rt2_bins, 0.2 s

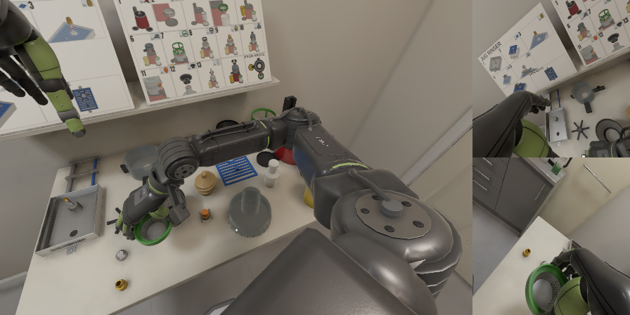R 374 -29 147, 1 0 -100, 34 94 0, 82, tips 15 -1 124, 21 95 125, 4 96 125, -13 91 122, -27 91 109. L 426 -23 455, 0 0 -100, -100 0 0, 96, tips 15 12 123, 21 -106 124, 4 -106 125, -13 -107 122, -28 -104 102. Base. Head -40 46. Camera 85 -53 605, 53 -45 -72, -64 -77 0

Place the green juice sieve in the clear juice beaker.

0 120 92 138 128 128 126 76 128 128 128 128 128 128 128 128 128 128 128 128 128 128 128 128 128 128 128 128 128 0 128 128 128 128 128 128 128 128 128 128 128 128 128 128 128 128 128 128 128 128
